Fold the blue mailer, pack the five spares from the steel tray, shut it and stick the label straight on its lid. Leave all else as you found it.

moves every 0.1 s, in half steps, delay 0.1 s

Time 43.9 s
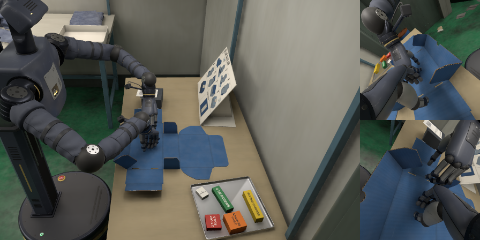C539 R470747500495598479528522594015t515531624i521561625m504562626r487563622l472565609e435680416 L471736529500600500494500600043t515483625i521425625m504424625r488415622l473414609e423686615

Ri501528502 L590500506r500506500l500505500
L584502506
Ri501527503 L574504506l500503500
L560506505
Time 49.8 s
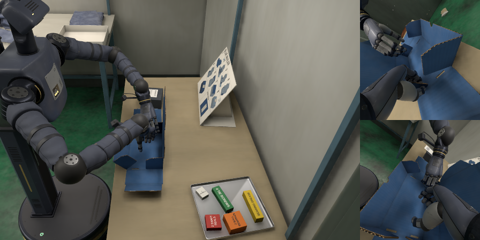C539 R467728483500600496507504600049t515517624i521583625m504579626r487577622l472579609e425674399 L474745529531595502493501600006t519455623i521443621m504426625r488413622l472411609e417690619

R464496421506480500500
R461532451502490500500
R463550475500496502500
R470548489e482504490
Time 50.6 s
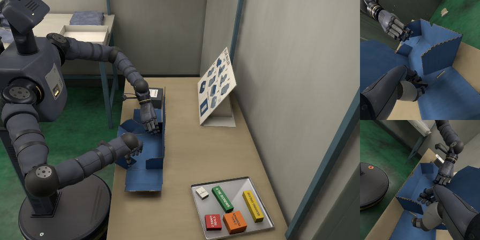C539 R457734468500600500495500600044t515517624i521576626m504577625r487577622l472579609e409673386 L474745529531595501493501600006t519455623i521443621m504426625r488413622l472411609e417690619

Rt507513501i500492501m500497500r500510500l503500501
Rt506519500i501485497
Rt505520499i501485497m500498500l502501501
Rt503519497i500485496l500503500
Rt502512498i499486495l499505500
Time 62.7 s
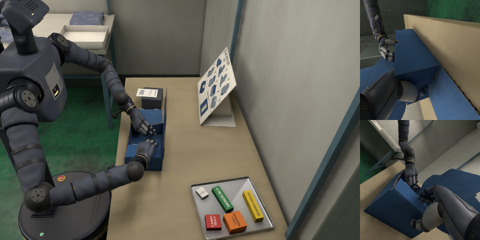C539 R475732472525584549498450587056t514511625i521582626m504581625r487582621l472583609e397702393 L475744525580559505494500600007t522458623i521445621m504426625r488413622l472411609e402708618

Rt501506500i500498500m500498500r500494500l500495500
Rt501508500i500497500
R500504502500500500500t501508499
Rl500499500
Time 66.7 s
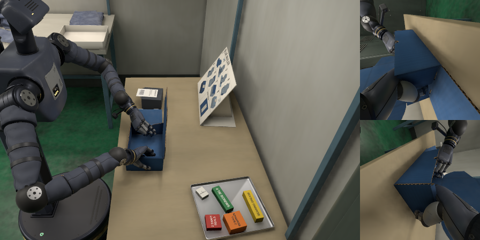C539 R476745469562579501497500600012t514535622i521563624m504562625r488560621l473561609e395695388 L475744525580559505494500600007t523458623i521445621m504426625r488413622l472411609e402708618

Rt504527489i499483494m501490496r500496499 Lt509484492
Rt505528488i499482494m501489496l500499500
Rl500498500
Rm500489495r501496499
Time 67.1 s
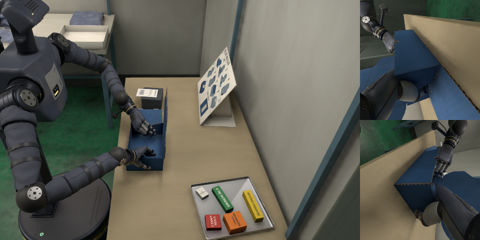C539 R476745469561579501497501600009t515536623i522561625m505560625r487559621l473560609e395695388 L475744525581559505494500600007t526458623i521445621m504426625r488413622l472411609e402708618

hold
R500504502502500498500t504524490i498485494m500491495
R500512502502500496500t504520492i498487495m500492496
R500520500502500494500t504518494i498489496m501493497r500497499
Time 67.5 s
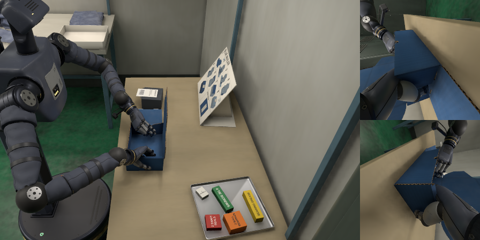C539 R476745469562578502497500600009t514536623i522560625m504560625r488559621l473559609e395695388 L475744525581559505494500600007t526458623i521445621m504426625r488413622l472411609e402708618

R500528500502500494500t504517494i499490496
R500536500502500494500t504516495i499491497m501494497
R498542498500500494500t503518493i499493497m500497498r500499500
R498544498500498494500t503518494i499494498
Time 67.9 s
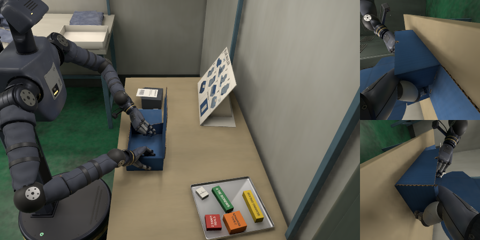C539 R476745469565576502499498600008t514534623i521557624m505558624r488558621l473559609e394696388 L474744525581559505494500600007t527457623i521445621m504426625r488413622l472411609e402708618

R498544498t503517494m500499500r500499500
Ri500498499
hold
Rt505515495r500499500
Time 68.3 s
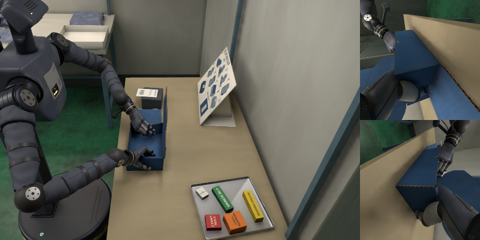C539 R476746469564577501500499600005t512535623i520555623m505557623r488557621l473559609e394696388 L474744525581559505494500600007t527457623i521445621m504426625r488413622l472411609e402708618

hold
hold
R500530498502494494500t503509497i500499500 L506514502500502506500t501490496i500508496
R500520498500494496500t500502500i500499500r500500499 L508510504500504516500t500498499i500501499
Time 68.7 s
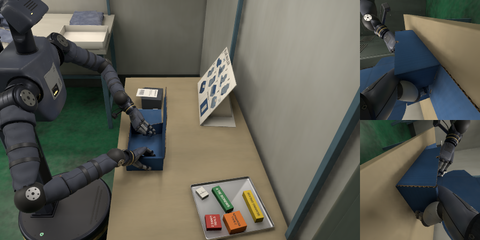C539 R476746469564577500500500600006t512535623i520555623m505557623r488557621l473559609e394697388 L474744525580560505494500600007t527458623i521445621m504426625r488413622l472411609e402708618

R502510500502494500500t500499500i500501500m500501500r500501500l500501500 L512506506500506520500t500501500i500499500m500499500r500499500l500499500
R502498498504496504500t500498500i500503500m500503500r500503500l500503500 L514502508499504522500t501503500i500498500m500497500r500497500l500497499
R504484498506496512500t501497500i500504500m500505500r500505501l500505500 L512494514499502526500t501504500i500497500m500495500r500495500l500496499
R504468498508496520500t501495500i500506501m500507501r500508500l500508500 L506480518499500530500t498510501i500492502m500494500r500493500l500494498e536436515
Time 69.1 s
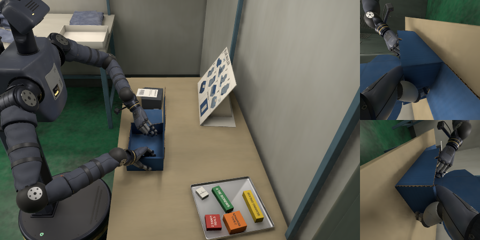C539 R476746469560580501499499600011t511533623i520558623m505559623r488559621l473561609e395696388 L476745526570572502497500600011t527460623i521442621m504424625r488411622l472409609e408701620

R504448500503498532500t502494500i500506501m500507501r500508500l500509500 L500454514499500534500t494523502i500481504m500487500r500487500l500492497
R506432502499500542500t502495501i500506502m500505501r500506500 L496430508497500538500t491523502i500482504m500491500r500490500l500492496
R506420506495500546500t502497501i501505501m499503501 L492416510497500542500t492517501i500487502m500496500r500497500
R504420514489500548500m499502501 L489416524495502542500t495508500m500503500r500503500l499498499
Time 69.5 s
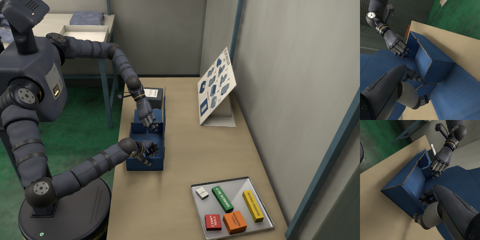C539 R477734469538592503498497600025t514526624i520565625m505567625r488568621l473570609e402691389 L475734529550587501497500600049t520482625i521423625m504412626r488398622l473403606e416686622

R493444536481500540500 L493448562485502532500t497503500i500497500m500506500r500506500l499500500
R485474560475502531500m500501500 L500486602476502521500r500506500l499501501
R482494572473504525500i500501501 L505508624472502513500r500506500l500502501
R482504570474504521500 L507516624472500509500r500506500l500503501
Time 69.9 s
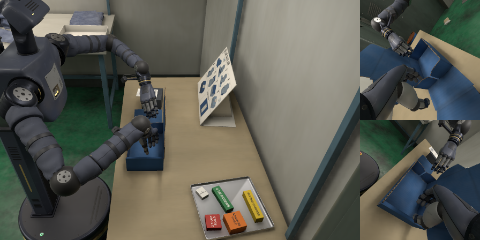C539 R474725477511599489498511599027t514525624i521567625m504568625r488568621l473571609e418688399 L473725543531595489498512599054t516487625i521419625m504418626r488405622l472404607e411677630

R487538552480502516500 L506532600478500507500r500507500l500505502
R491570534488500510500e521520541 L504546570482500504500r500507500l500505502
R494578516494500506500e504522520 L501546538488500502500r500506500
R498564504 L500536516r500506500l500504500
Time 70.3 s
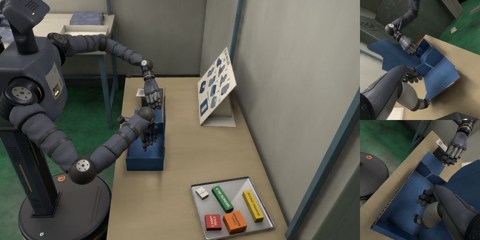C539 R471736487500597475497524597028t514525624i521568626m504568625r488568621l473571609e428691412 L474734563527593473497529596053t516487625i521419625m504418626r488414622l472410609e396682638

R500536500 L500518504498502500500
hold
Ll500503500
hold
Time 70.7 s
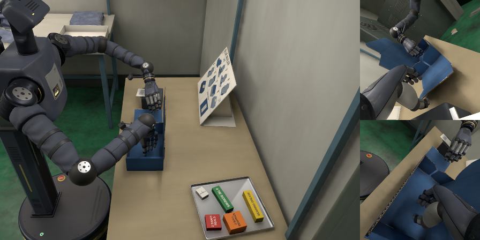C539 R471741487500597476497524597028t514525624i521568626m504568625r488568621l473571609e427692412 L474736563526592472498530595053t516487625i521419625m504418626r488418622l472414609e396684637

hold
hold
L498500500
L494498500
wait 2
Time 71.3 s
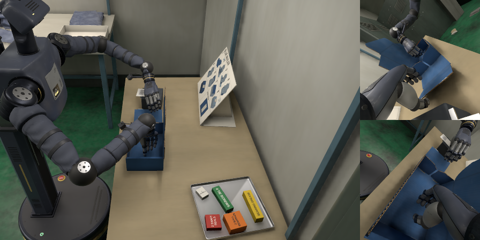C539 R471741487501597476497524597028t514525624i521568626m504568625r488568621l473571609e427692412 L473736563526592472498530596053t516487625i521419625m504418626r488418622l472416609e396683638

hold
R504524500500498500500
R506544502500496500500
R504546502t501500500
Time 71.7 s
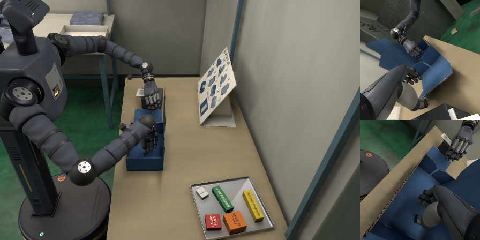C539 R471744487501597476496524597028t514525624i521568626m504568625r488568621l473571609e427693413 L473736563527592472498530596053t516487625i521419625m504418626r488418622l472416609e396683638

R502534500 L500504500
R500530496 L498522500500498500500
R500530492i499505501 L500540496498496500500
R502530490i500507502m500504502 L503544478496498500500
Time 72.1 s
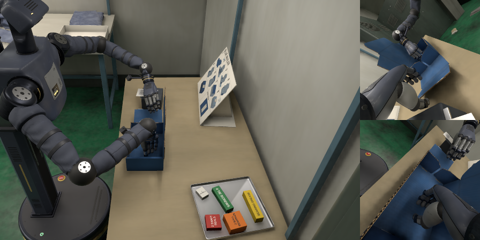C539 R472747489502597477496523597023t515525624i521562624m504565624r488568621l473571609e427695414 L472738563527592472497530595053t516487625i521419625m504418626r488418622l472416609e396684638

Ri500509502 L505532460492498500500e512520486
Ri499511503m500506503 L505506454488498500500
Ri499513503m500507503 L507476456482500500500
Ri499514504m500508504 L505448464478500499500
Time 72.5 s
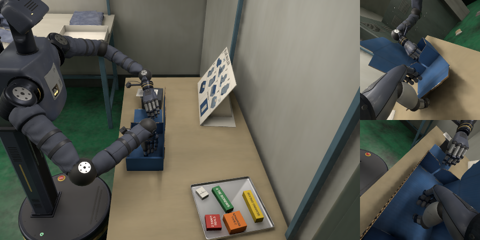C539 R472747489501598478495522597022t515525624i521562623m504564623r488568621l473571609e427696414 L473742556528590466496537593054t515487625i521419625m504418626r488418622l472416609e397688635

Ri499515504m500509504 L505432470474500499500
Ri499516504m500509504 L507426466472500499500t499500499
Ri499517504m500510504 L507428458472500499500
Ri499518504 L507436448472500499500e510510488
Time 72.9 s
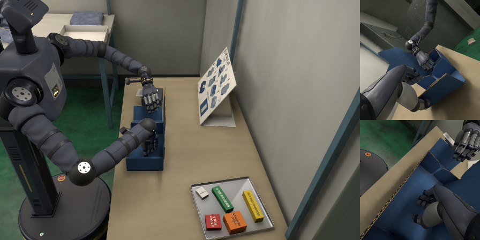C539 R472747488502598478495522597024t515525624i521563624m504566624r488568621l473571609e427696414 L473727548529581449496554584055t515489624i521419625m504418626r488418622l472416609e396690635

Ri499519503m500510504 L507444438472500499500
Ri499519503m500510503 L510456430472500499500t500497500
Ri499520502m500510503 L510470422472500499500
Ri499521502m500511503 L510488420470500499500t501496500
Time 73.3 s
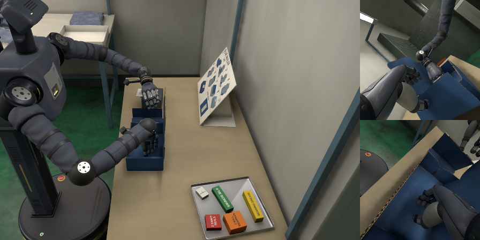C539 R472747488501598478495522597025t515525624i521564625m504567625r488568621l473571609e427695414 L473715534529569434497570572056t514490624i521419625m504418626r488418622l472416609e399694631

Ri499522502 L510502418470500499500e505580434
Rm500511504 L510522426474500499500e502578430
Ri498522503 L507538438482500500500e496570432
Ri498523503 L507544458490500500500e491554446
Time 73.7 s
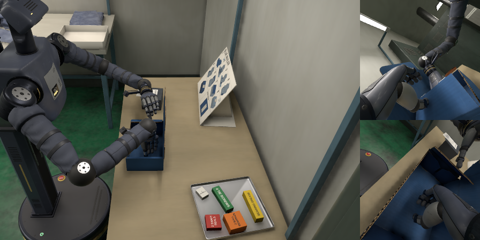C539 R472747488502598478495522597026t515526624i521565624m504568625r488568621l473571609e426695414 L474715517529555422498582557051t515485624i521419625m504418626r488418622l472416609e401709618

L506536478e493532466
Ri498524502 L508498506t501502501
L505464530504500502500t501503501
Ri498525501 L505454564510500502500t501504501
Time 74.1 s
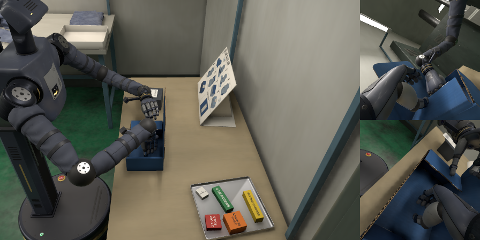C539 R472747488501598478495522597027t515525624i521566625m504569625r488568621l473571609e426695414 L474717514530552420498584554051t515484624i521419625m504418626r488418622l472416609e399715611

L502464590516500502500t501504500
Ri498526501 L502482608518500502500t500504500e474440571
L501498614518500502500e468444565
L501516616516500502500e465456551
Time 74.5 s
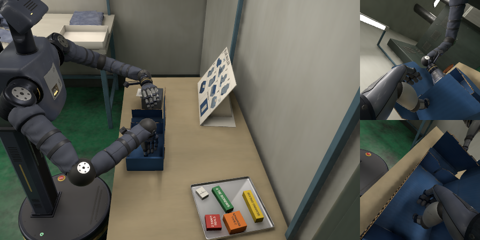C539 R472747488502598478495522597027t515525624i520567625m504569625r488568621l473571609e426695414 L473711534529562427497577564055t515489625i521419625m504418626r488418622l472416609e396704625

Ri499526501 L503528610514500500500t500499500e465468539
L504528588512500500500
Ri500525501 L505524564508500502500
L505514534
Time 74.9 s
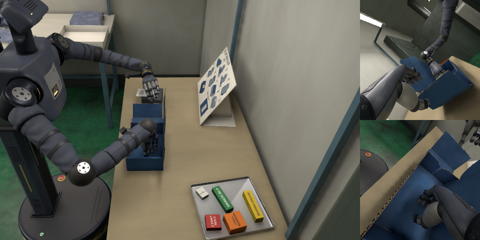C539 R472747488502598478495522597028t515525624i520568625m504569625r488568621l473571609e426695414 L472715556530569433497570571055t515489625i521419625m504418626r488418622l472416609e389697634

Ri501524502m499510503
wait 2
Ri501523502m499509503
hold
L508506500
Rm498508503 L512508500
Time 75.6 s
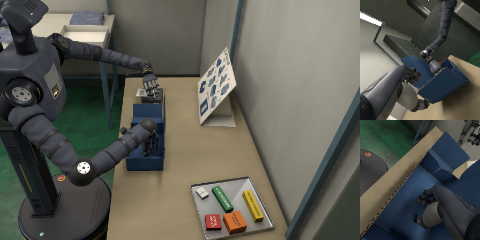C539 R472747488502598478495522597028t515525624i521568625m504569626r488568621l473571609e427695414 L472716559529569434497570572055t515488625i521419625m504418626r488418622l472416609e388696635

hold
hold
hold
Rm499508503 L506520520
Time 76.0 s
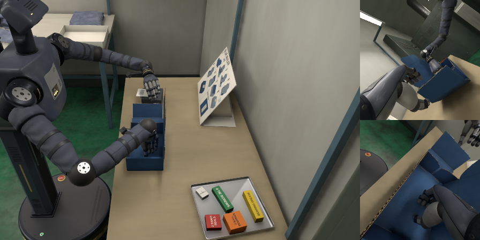C539 R472747488502598478495522597028t515525624i521568625m504569626r488568621l473571609e427695414 L473717559529569434497570572055t515488625i521419625m504418626r488418622l472416609e389697634

L505542536
L505572522
L506590490e507534474
Ri501524501 L507570456498502500500e513534470
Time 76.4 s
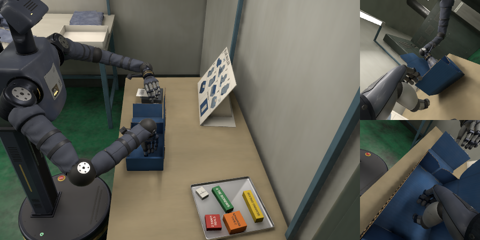C539 R472747488502598478495522597028t515525624i521568625m504569626r488568621l473571609e427695414 L473725563529569434497570571055t515488625i521419625m504418626r488418622l472416609e387699633

L510534434496500500500e515530472
Ri501525501m500507502 L510510426492500500500e515528472
L508498424490500500500
L508490424490500500500
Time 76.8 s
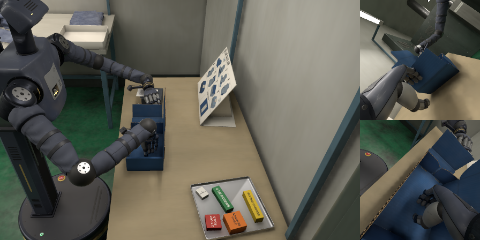C539 R472747488502598478495522597028t515525624i521568625m504569625r488568621l473571609e427695414 L474734551529566431497572569054t515488625i521419625m504418626r488418622l472416609e390706627

R498534494 L508488426490500502500
L508488426
Ri501524502 L508488426500500500500i500499500e524504481
L507494438516500500500
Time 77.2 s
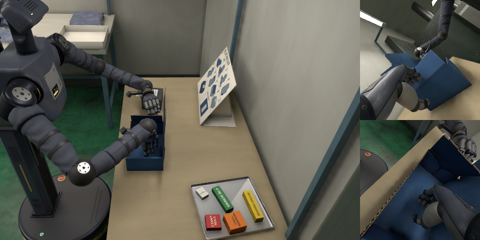C539 R472747488502598478496522597028t515525624i521568625m504569625r488568621l473571609e426695414 L474731535529562427497577564054t515488625i521420625m504418626r488418622l472416609e394711620

L507504454530500503500i500498500
Rm499506502 L507512472540500503500
L506516482542500503500
Ri500524501m499505502 L506514488536498501500t500499500
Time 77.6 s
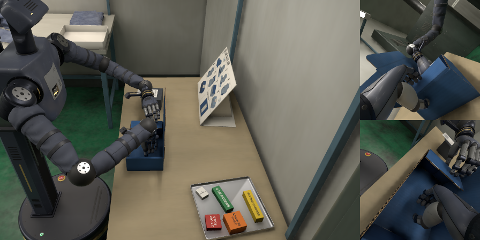C539 R472746488502598478496522597028t515525624i521568625m504570626r488568621l473571609e426695414 L475731525528575440497564577055t515488625i521418625m504418626r488418622l472416609e402704621

L504512492526498501500i500501500
Rm500505502 L504508496514500502500
hold
Rm500504502 Li500501500
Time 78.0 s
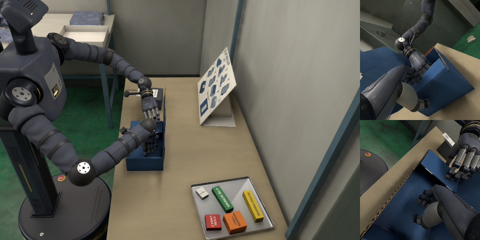C539 R472747488502598478496522597028t515525624i521568625m504569625r488568621l473571609e426695414 L475732524528585456496547588055t515488625i521418625m504418626r488418622l472416609e409695623

L506506500500500500500
Lt500499499
Li500502500
L506506498502500500500i500501500m500505500r500504500l500505500
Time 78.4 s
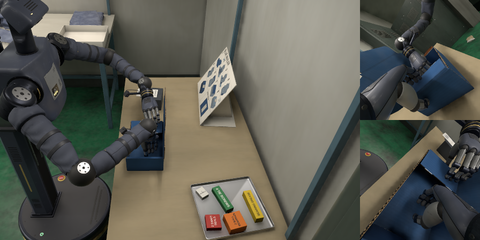C539 R472747488502598478496522597028t515525624i521568625m504569625r488568621l473571609e426695414 L475733524528585456496547588055t515488624i521418625m504418626r488418622l472416609e409695623

Rm500504502 L504516496516500502500i501500500r500505500e522472499
L504526494530500503500t500500501m500505500r500505500l500505500e540452495
L506528496532500501500t500492500i500504500m500501499
L506526498526500503500
